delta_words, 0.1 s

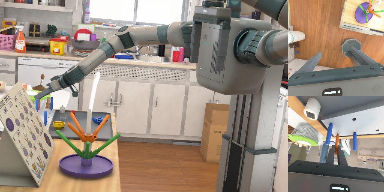R -498 547 2218, -77 57 29, -35 0 -94, 12. L 202 176 1314, 0 100 0, -42 0 91, 128. Camera 1519, 2 22 98, 100 -9 0

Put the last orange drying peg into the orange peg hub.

R left 1 up 11 near 1 tipaway 0 close 12 L right 0 tipaway 0
